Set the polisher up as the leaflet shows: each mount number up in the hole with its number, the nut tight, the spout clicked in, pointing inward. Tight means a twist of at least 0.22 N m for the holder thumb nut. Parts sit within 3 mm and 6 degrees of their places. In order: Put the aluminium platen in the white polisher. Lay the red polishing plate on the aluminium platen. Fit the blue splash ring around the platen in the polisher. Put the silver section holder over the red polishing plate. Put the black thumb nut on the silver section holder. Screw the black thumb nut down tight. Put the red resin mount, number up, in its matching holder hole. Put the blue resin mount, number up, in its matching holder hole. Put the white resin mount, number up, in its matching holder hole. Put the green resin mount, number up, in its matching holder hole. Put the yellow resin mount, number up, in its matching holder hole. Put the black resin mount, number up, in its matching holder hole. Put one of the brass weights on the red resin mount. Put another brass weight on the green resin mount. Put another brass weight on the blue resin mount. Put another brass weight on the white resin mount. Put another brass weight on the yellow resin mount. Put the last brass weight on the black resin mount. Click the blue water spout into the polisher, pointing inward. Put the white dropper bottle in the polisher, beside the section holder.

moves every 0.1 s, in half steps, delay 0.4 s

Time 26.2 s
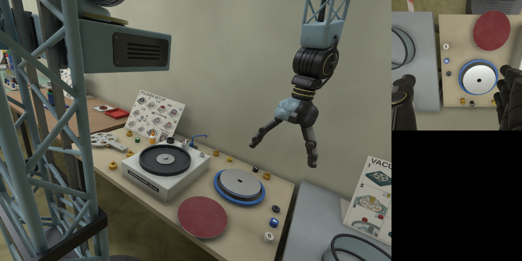C524 R582571388500600501419500559152t500408676i530590678m500590678r470590678e544394370

hold
B497500496
B489500484
B478501468
R499498492 B467501453
B458502442
B452503433
R498498498 B449503428
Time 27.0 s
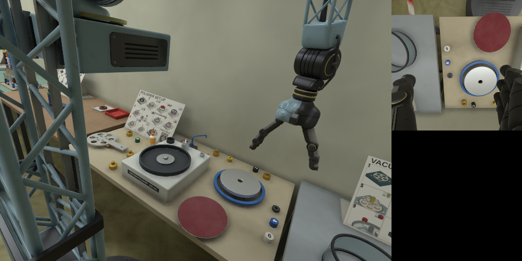C524 R582571379500600500421500562152t500408676i530590678m500590678r470590678e542394363

B450503430
B453503435
B460502443
B469501458
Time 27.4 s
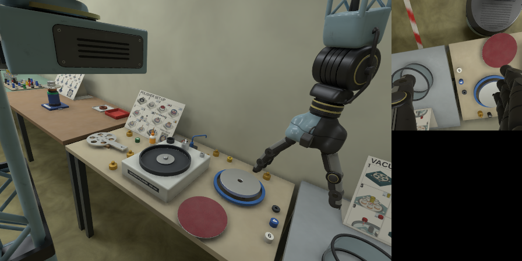C524 R574571344500600500432500573152t500408676i530590678m500590678r470590678e534394339

R502502504 B480501473
R503502506 B490500487
R503502506
hold
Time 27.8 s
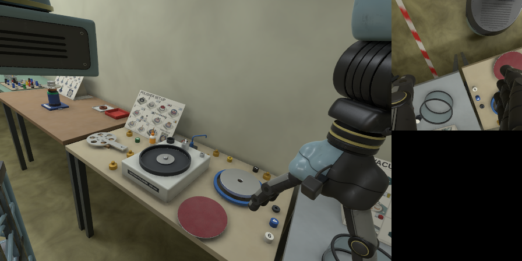C524 R558571307500600501445499584152t500408676i530590678m500590678r470590678e518394306

hold
hold
R504500515500508500500t500502500i500498500m500498500r500498500
R510500535500518500500t500505500i500495500m500495500r500495500
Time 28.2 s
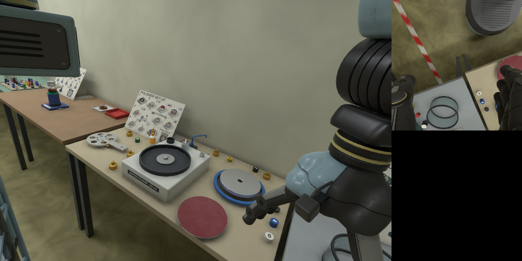C524 R555571301500600501448499586152t500408676i530590678m500590678r470590678e512394299

R514502554500526500500t500508500i500492500m500492500r500492500
R514500560498530500500t500510500i500490500m500490500r500490500
R515502566498534500500t500510499i500490499m500490499r500490499
R518500570498538498500t500509499i500489499m500489499r500489499
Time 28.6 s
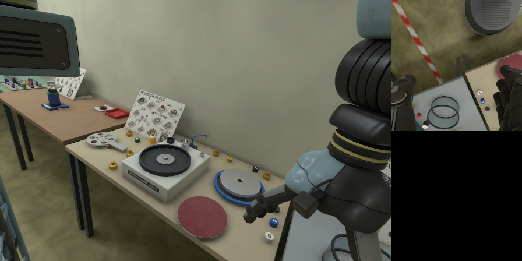C524 R555571302500600501451499587152t500409676i530589678m500589678r470589678e513394300

R522502577498540498500t500507500i500490500m500490500r500489500
R522500577498540500500t500506500i500489500m500489500r500489500
R520502577500540500500t500506500i500489500m500489500r500489500
R518502576500540500500t500507500i500488500m500488500r500489500
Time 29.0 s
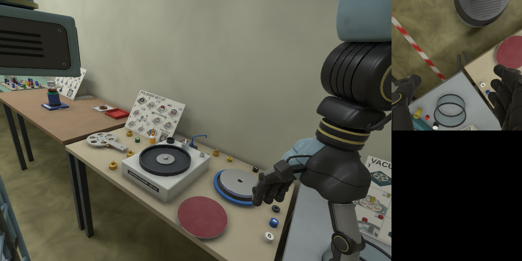C524 R559572317501600500475500597130t500422676i530575678m500575678r470575678e517394315

R518502574498538500500t500508499i500495500m500495500r500495500
R520500577498538500500t500509499i500495500m500495500r500495500
R520502577498540500500t500510500i500496500m500496500r500496500
R520502577500540500500t500503500i500499500m500499500r500499500
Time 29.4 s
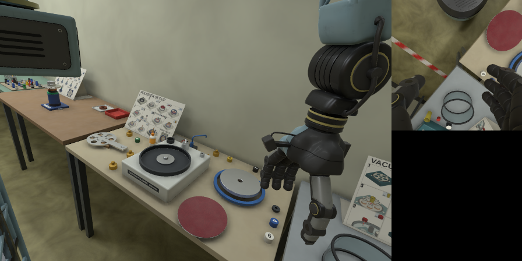C524 R563572332500600499504501600110t500428676i530561678m500561678r470561678e519395331

R520502575500538500500t500504501i500495500m500495500r500495500
R520502577500538500500t500499500i500499500m500499500r500499500
R520502577498540500500t500503500
R520502577498540500500t500504500i500499500m500499500r500499500
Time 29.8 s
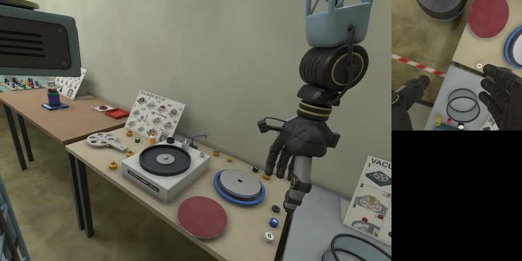C524 R567572347500600498531502595096t500437676i530557678m500557678r470557678e520397347

R520500575498540500500t500512500i500495500m500495500r500495500e489518579
R522500575500538500500t500503500i500501500m500501500r500501500e488520575
R520502577500538500500
R518504576500540500500i500503500m500503500r500503500
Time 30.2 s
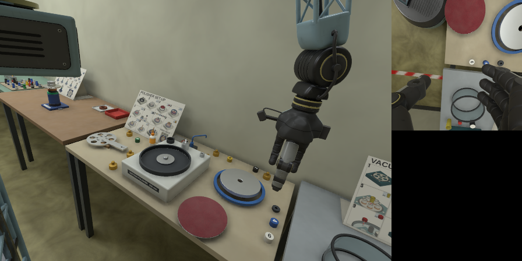C524 R570573360499600498553503585094t500438676i530555678m500555678r470555678e519400358

R520502577500540500500
R520500575500538500500
R520502575500538500500
R520502577500540500500
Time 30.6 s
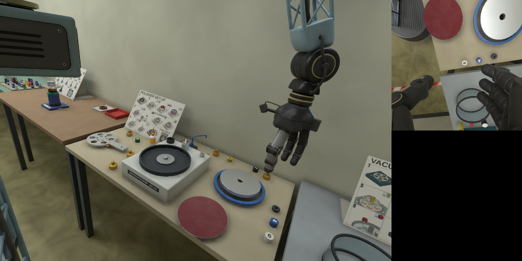C524 R574573376497600498574504567088t500443676i530555678m500555678r470555678e517404373

R520502577500540500500
R520502575500540500500
R520500575500540500500
R520502575500540500500
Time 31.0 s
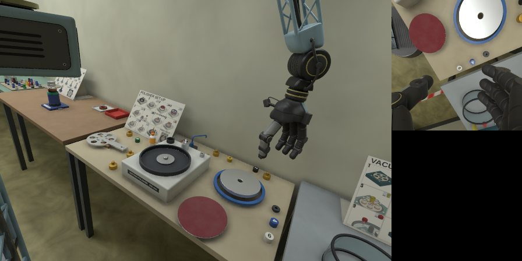C524 R578573393496600498591504540090t500442676i530555678m500555678r470555678e514410389

R520502577500538500500
R520502575500538500500
R520502575502538500500
R518502572502540500500
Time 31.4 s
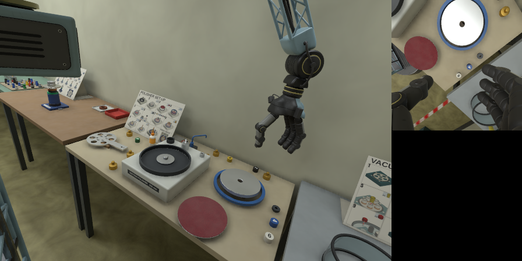C524 R582574408495600499599505513090t500442676i530555678m500555678r470555678e511417400

R517502568502536500500
R515500562500532500500
R512502552500526500500
R512502542502522498500
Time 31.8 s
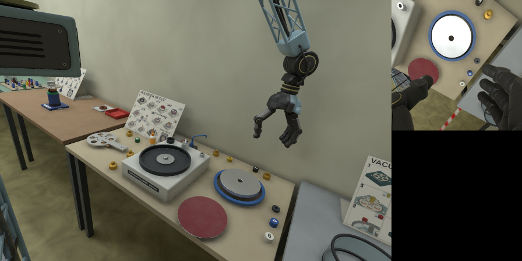C524 R586574421494600500599506489090t500442676i530555678m500555678r470555678e509423406

R508500521502512498500
hold
R500498500500500500500
hold
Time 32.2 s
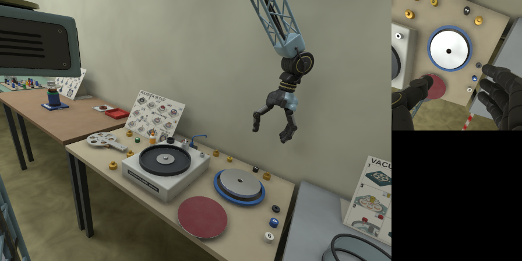C524 R589575434494600502594507466090t500442676i530555678m500555678r470555678e507431413

hold
R500502500
R498508500e497510506
R498520500e495522506
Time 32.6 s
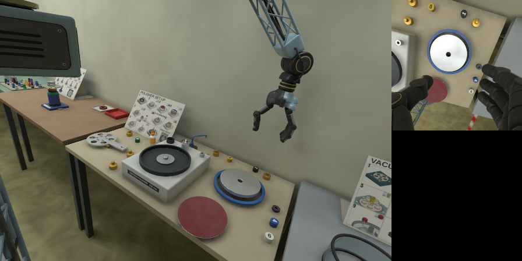C524 R589574435494600502593506465090t500442676i530555678m500555678r470555678e507431413

R500532500e498532502
R502540498e500540500
R502546498e502544500
R498550500e502548500
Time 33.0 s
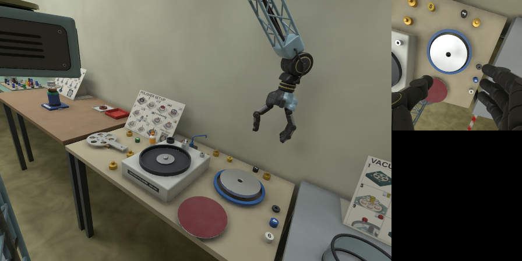C524 R589575435494600502593507465090t500442676i530555678m500555678r470555678e507432414

R500552500e502548500
R500546500e500544500
R500542500e500542500
R500538500e498540500
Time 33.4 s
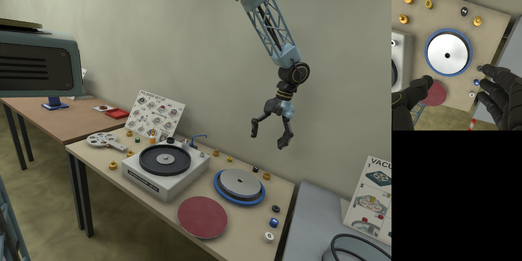C524 R589584435494600502593506465090t500442676i530555678m500555678r470555678e507440414

R498542500e500542500
R500540500e500540500
R500542498e500540500
R500536500e500538500
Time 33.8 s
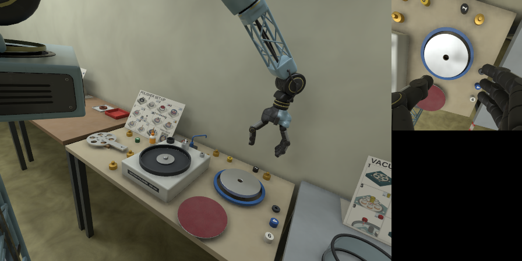C524 R589594435494600502593506465090t500442676i530555678m500555678r470555678e507451414

R500538500e500538500
R500538500e500538500
R500538498e500538500
R500536500e498538500
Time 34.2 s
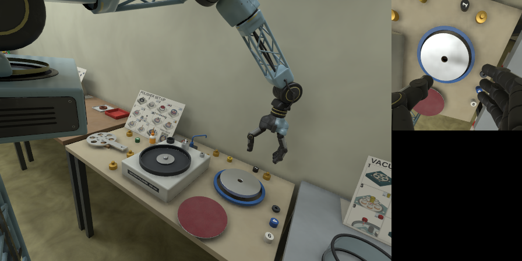C524 R589602435494600502593506465090t500442676i530555678m500555678r470555678e507457414

R500540500e498540500
R498542500e500542500
R500542500e500542500
R500542500e500542500
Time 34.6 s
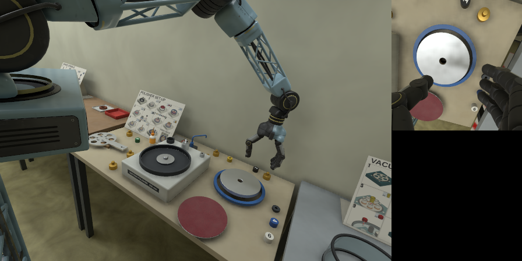C524 R589610435494600502593506465090t500442676i530555678m500555678r470555678e507467414

R500542500e500542500
R500540500e500540500
R500540500e500540500
R500540500e500540500
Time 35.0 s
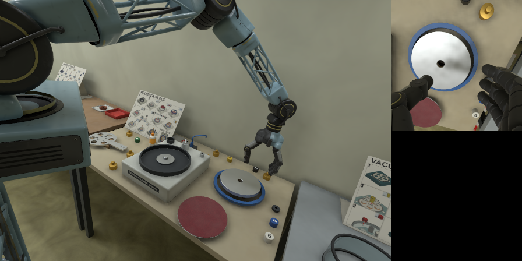C524 R589618435494600502593506465090t500442676i530555678m500555678r470555678e507473414

R500538500e500538500
R500536498e500536498
R500534498e498536498
R500528500e496532500
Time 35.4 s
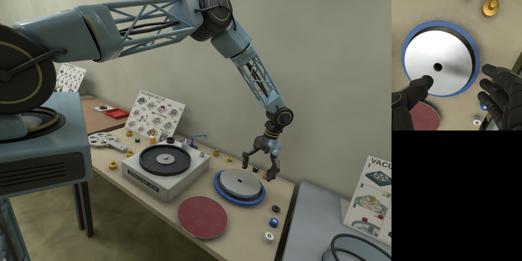C524 R589626435494600502593506465090t500442676i530555678m500555678r470555678e507481414

R500516502e496520500
Re498508500
R500500498
hold
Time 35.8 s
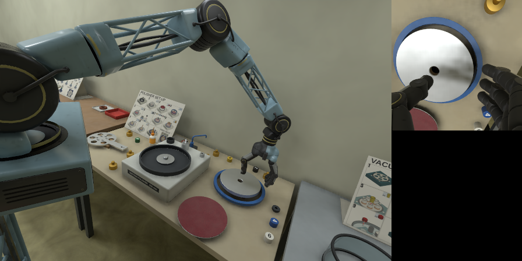C524 R589633435494600502593506465090t500442676i530555678m500555678r470555678e507489414

hold
hold
R498530500
R496556500
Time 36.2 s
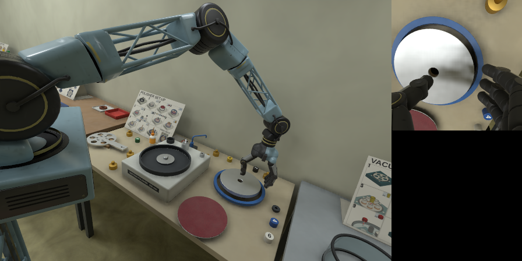C524 R589634435494600502593506465090t500442676i530555678m500555678r470555678e506491414

R496566500
R498550502
R498532500
R498522500
R500514502
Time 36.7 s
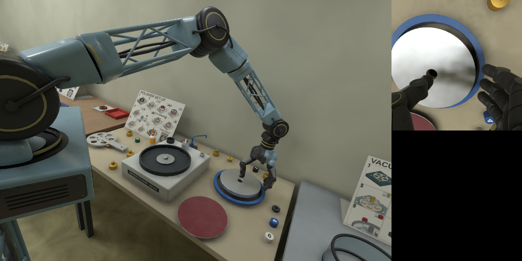C524 R589640435494600502593506465090t500442676i530555678m500555678r470555678e508495414

hold
hold
R500512502
R500514502i500498500m500498500r500498500
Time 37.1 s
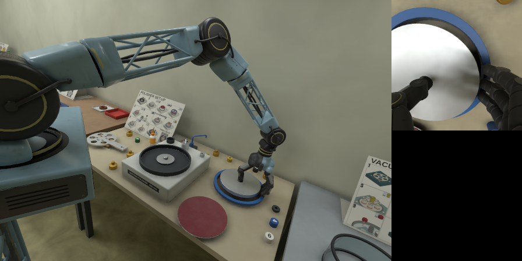C524 R589647435494600502593506465089t500442676i530555678m500555678r470555678e509500414

Ri500495500m500495500r500495500
R498514502i500494501
Ri500494501m500494501r500494501
hold
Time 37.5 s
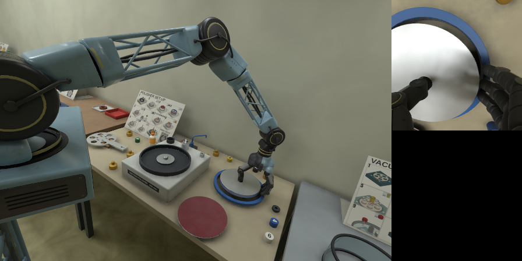C524 R589647435495600502593505465089t500442676i530554678m500554678r470555678e509500415

Rm500495500r500495500
Rm500495500r500495500
Ri500495500m500499500r500495500
Rr500495500
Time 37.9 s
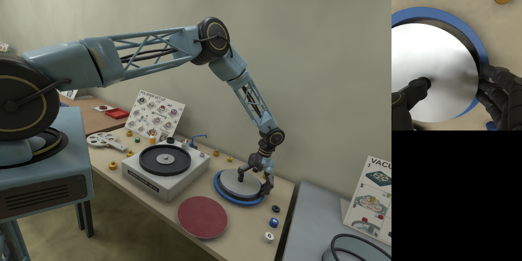C524 R589647435496600502593504465085t500441676i530553678m500549678r470552678e509500415

Rt500501500r500495500
Ri500495501
Rr500495501
Rr500495501
Rr500495500
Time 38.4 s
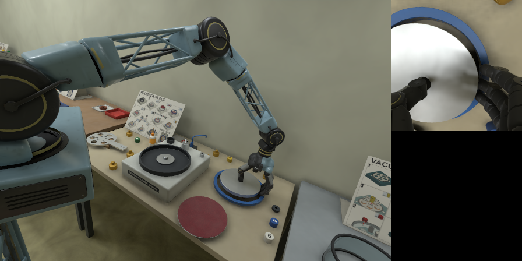C524 R589647435496600502593504465084t500441676i530551678m500548678r470549678e509500415

Rr500499500
hold
Ri500500501
Rt500510500i500495500m500495499r500495499
Rt500519499i500490500m500490499r500490499
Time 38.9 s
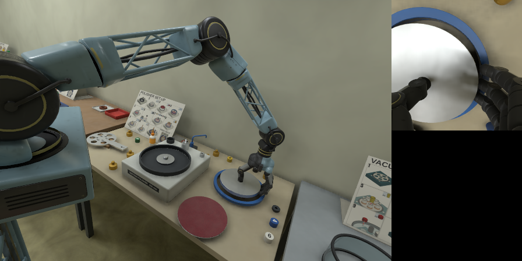C524 R589647435496600502593504465084t500441676i530551678m500548678r470544678e509499415

Rt500527497i500486499m500487498r500486497
hold
Rt500526497i500488499m500485498r500484497
Rm500483498r500483497
Ri500492500r500483498
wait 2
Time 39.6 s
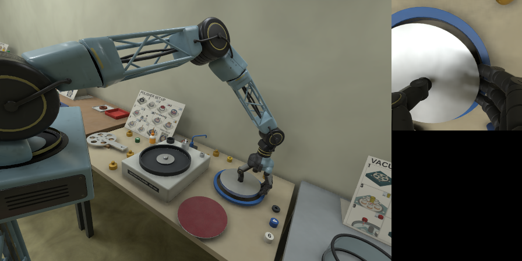C524 R589648435495600502593505465081t500444676i530544677m500548678r470544678e509500415

R496496502498502496500
R494482503495502487500
R489466505491500475500
R487452507488500466500
R483448510486500462500
R481448510484500460500
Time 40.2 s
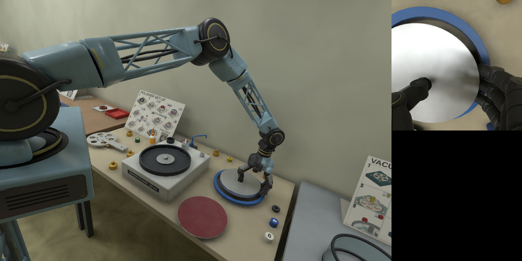C524 R588647435497600501593503464081t500444676i530545678m500548678r470544678e507498417

R477448510484500460500
R472440513486500460500e378490571
R470440513486500462500e380498563
R470442513486500464500e379514561
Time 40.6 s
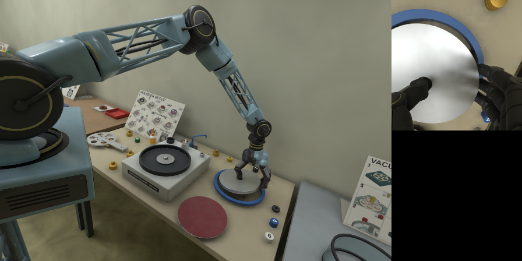C524 R586640436519598493591479465081t500444676i530544678m500548678r470543678e489491429

R468446513486500464500t500527497i500494499m500486499e373532560
R470444517488500466500e373542555
R479444512492500479500e414520531
R491444505e463484504
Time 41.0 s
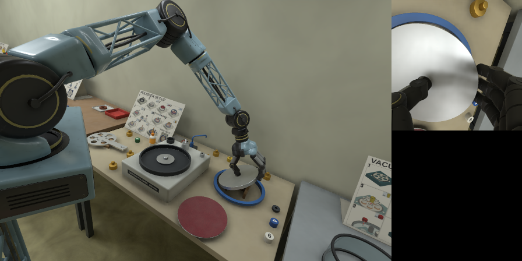C524 R582631437545588483582452469081t500443676i530543678m500547678r470542678e464491443

R500434498e493456487
R500424498e496442481
R492412501e488434479
R482412502502500502500e478432478
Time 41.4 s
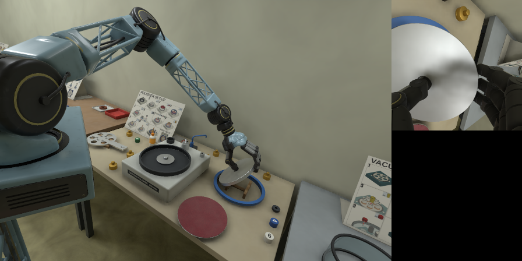C524 R577622440561576477571435473081t500442676i530543678m500546678r470542678e445496450

R466424502e466438480
R449440504e455450485
R426462512e439464491
R408478514500502502500e422476495
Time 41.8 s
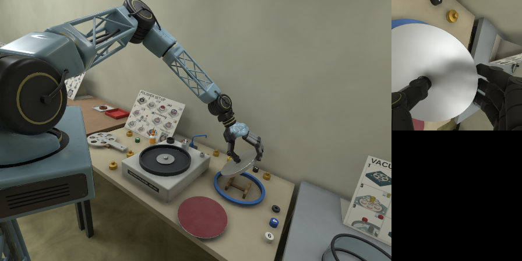C524 R577611439561575477571434473081t500442676i530543678m500546678r470542678e443488448

R392488516e410484496
R383492517e402486493
R383492517e401486489
R382494515502500502500e401486483
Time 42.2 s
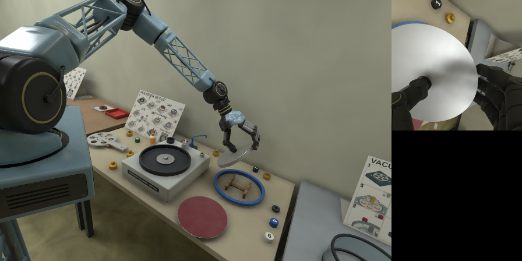C524 R566599441562575477570434473081t500442676i530543678m500546678r470542678e427479446

R382494515e404490479
R381494517500500502500e400494477
R381494517e402496473
R381494517
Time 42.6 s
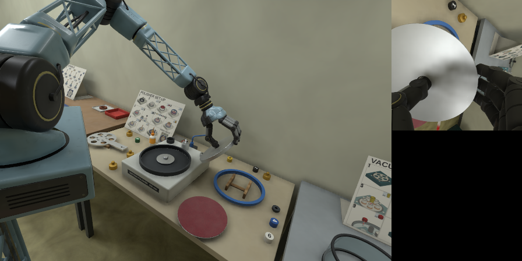C524 R544598444562575477570434473081t500442676i530543678m500546678r470542678e406478445

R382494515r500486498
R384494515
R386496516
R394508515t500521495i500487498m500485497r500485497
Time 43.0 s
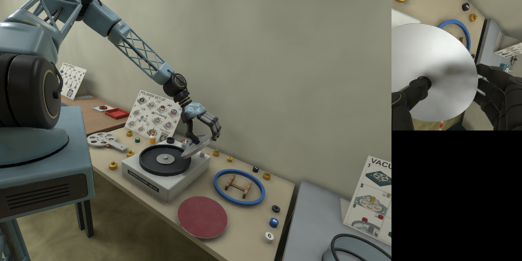C524 R520598447563574477569433473081t500442676i530543678m500546678r470542678e383479440

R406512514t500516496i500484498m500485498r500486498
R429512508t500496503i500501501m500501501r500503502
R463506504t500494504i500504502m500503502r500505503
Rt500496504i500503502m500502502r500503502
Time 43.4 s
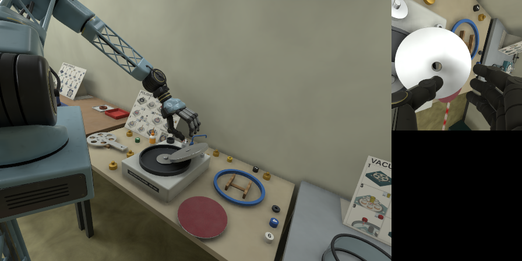C524 R500597450562575477570434473047t500465674i530538677m500535677r470530677e369478433

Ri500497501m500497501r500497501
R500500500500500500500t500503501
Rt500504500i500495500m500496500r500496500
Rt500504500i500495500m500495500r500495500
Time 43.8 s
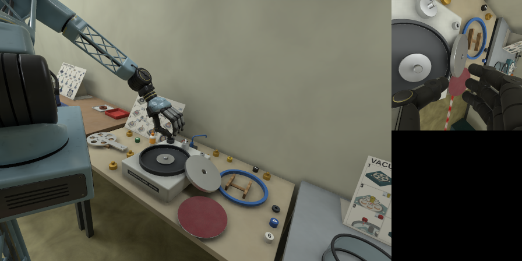C524 R485599452562575477570434473035t500471674i530532677m500528677r470525677e357480428

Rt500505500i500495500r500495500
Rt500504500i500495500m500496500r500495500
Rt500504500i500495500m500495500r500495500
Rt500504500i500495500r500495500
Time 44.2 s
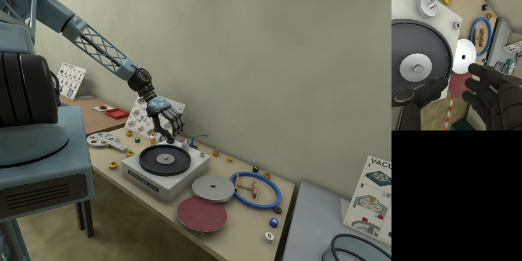C524 R485599452562575477570434473030t500472676i530529678m500525678r470522678e357480428

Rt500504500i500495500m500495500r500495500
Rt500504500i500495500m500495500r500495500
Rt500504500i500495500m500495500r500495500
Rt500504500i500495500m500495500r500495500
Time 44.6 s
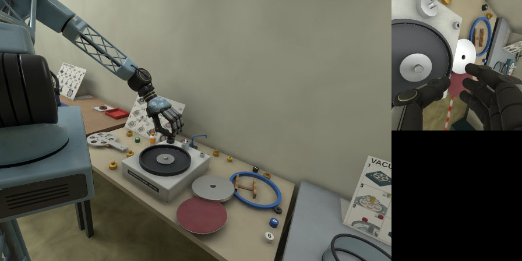C524 R485599452562575476570434473019t500477676i530522678m500519678r470516678e357480428

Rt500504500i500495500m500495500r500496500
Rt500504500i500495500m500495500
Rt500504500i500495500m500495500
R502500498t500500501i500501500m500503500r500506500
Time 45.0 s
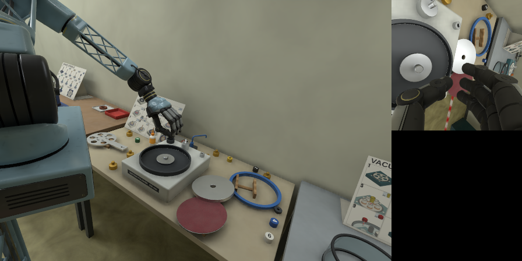C524 R485599452562575476570434473011t500481676i530517678m500515678r470511678e357480428

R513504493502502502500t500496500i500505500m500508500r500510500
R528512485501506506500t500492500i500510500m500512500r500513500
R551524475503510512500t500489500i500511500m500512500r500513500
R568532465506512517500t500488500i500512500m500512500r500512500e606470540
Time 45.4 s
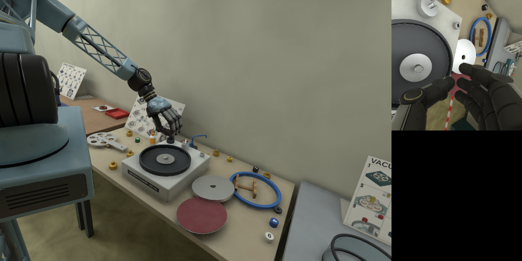C524 R485599452562575476570434473001t500485676i530512678m500509678r470507678e357480428

R581538459508514519500t500487500i500512500m500512500r500512500e618480545
R587540455508516519500t500487500i500512500m500512500r500512500e620496547
R590542453510516521500t500487500i500512500m500512500r500512500e624508546
R592544454512516521500t500487500i500512500m500512500r500512500e626514542
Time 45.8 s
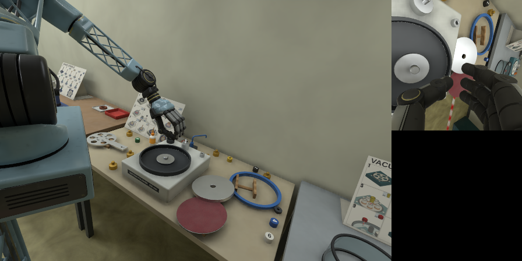C524 R492602449557578475572438469020t500478676i530521678m500521678r470521678e371477434

R592542452512516521500t500488500i500512500m500512500r500512500e627522538
R592542454512518519500t500488500i500512500m500512500r500512500e625534536
R587542455512518519500t500487500i500512500m500512500r500512500e617544531
R583540457512516517500t500487500i500512500m500512500r500512500e618538521
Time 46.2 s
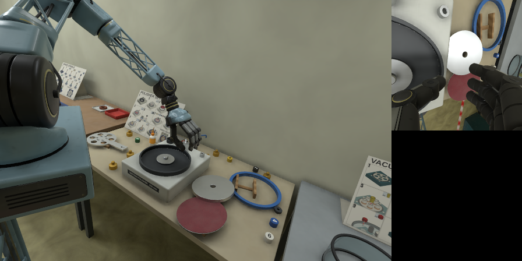C524 R509611440543587474576450458048t500463676i530535678m500535678r470535678e394478443

R579540458512514517500e628520508
R579542458512514515500
R577544460512516515500
R573548462514516516500
